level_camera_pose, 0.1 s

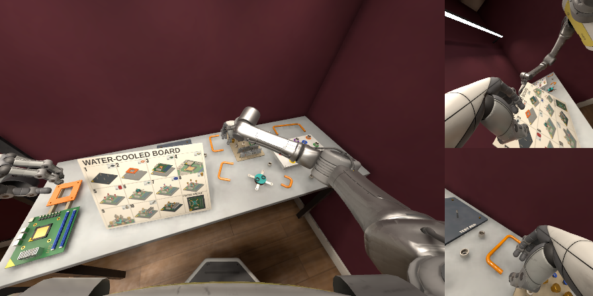R 23 569 591, -16 98 -8, -38 1 93, 32, tips 15 27 134, 26 75 136, 7 75 135, -11 44 71. L -448 348 192, 43 87 24, -71 49 -50, 29, tips 15 -28 134, 26 -73 135, 7 -74 135, -11 -44 71. Base. Camera 1457, 0 73 68, 100 0 0
R506642398484598492462501593032t500500500i500500500m500500500r500500500 L388587298543587524429549450029t500500500i500500500m500500500r500500500 B500500500

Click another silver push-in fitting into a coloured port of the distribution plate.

R493642399481598493469500595032t500499501
